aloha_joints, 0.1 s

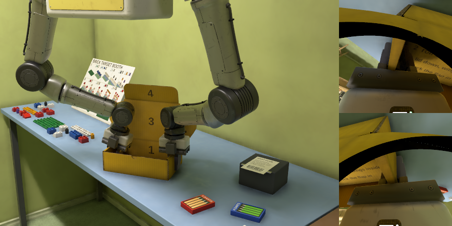R joints 10 17 -70 86 15 -74 49, 249 -47 24, 0 -2 -100, 28 -96 2, 9. L joints -5 26 -56 94 6 -85 73, 183 177 23, -7 25 -96, 27 -93 -27, 23. Torso joints 720. Base. Camera -772 -730 556, 79 55 -27, 57 -82 1
[-0.087, 0.453, -0.985, 1.646, 0.100, -1.477, 1.278, 0.24, 0.176, 0.300, -1.222, 1.493, 0.270, -1.294, 0.864, 0.10, 0.720, 0.000, 0.000, 0.000]

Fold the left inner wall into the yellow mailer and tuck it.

[-0.099, 0.473, -0.974, 1.662, 0.122, -1.417, 1.264, 0.20, 0.176, 0.296, -1.225, 1.485, 0.261, -1.299, 0.868, 0.07, 0.720, 0.000, 0.000, 0.000]
